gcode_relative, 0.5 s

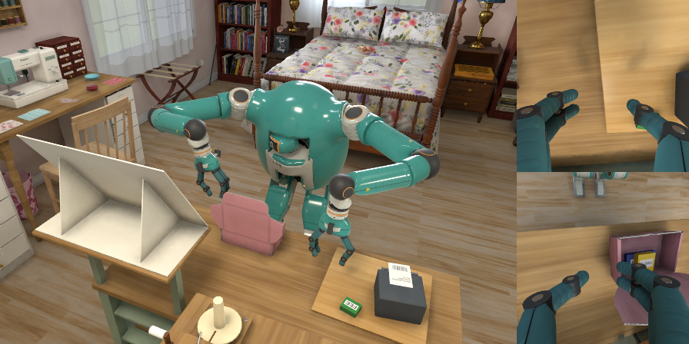R 452 -158 138, 1 27 -96, 2 96 27, 37, tips 0 -28 145, 12 26 147, -12 26 147. L 545 272 86, 10 -2 -99, 17 98 0, 65, tips 0 41 145, 12 -41 146, -12 -40 146. Base. Camera 1393 394 884, -79 -33 -52, -39 92 1

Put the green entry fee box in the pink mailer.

T2 G91 G1 X80.0 Y75.8 Z-6.7 A-0.1 B0.8 C-3.9 S65.6
